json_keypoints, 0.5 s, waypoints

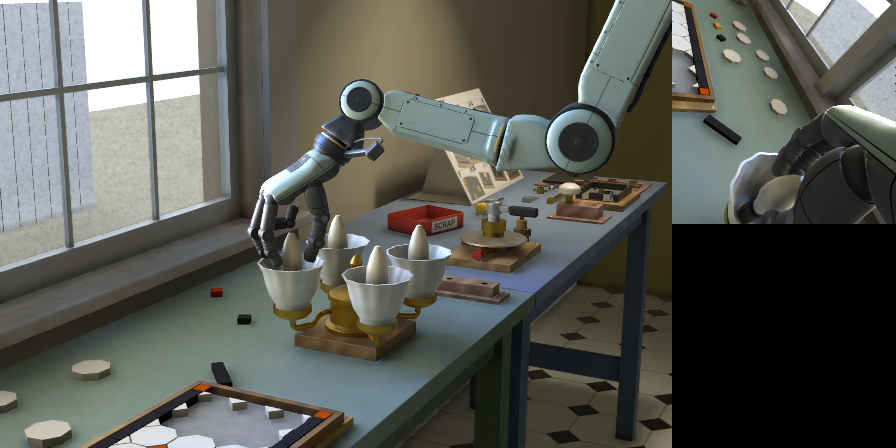R 634 -168 957, 0 -1 -100, 99 17 0, 36, tips 19 29 148, 31 84 150, 9 83 150, -13 48 79. Base. Camera 712 1388 1377, -9 -97 -23, -100 10 0
{"arm": {"points": [633.6, -166.6, 1077.5, 606.5, -172.2, 957.4, 661.7, -163.0, 957.6], "thumb": [19.2, 28.7, 148.2], "index": [31.2, 84.0, 150.0], "middle": [8.5, 83.4, 149.6], "ring": [-13.3, 48.3, 79.3]}, "base": [0.0, 0.0, 0.000]}

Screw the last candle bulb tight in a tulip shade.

{"arm": {"points": [635.1, -168.6, 1077.2, 618.2, -191.5, 957.3, 652.6, -147.2, 957.1], "thumb": [19.3, 28.5, 148.3], "index": [31.1, 83.5, 149.9], "ring": [-13.3, 48.3, 79.4]}, "base": [0.1, 0.0, 0.000]}
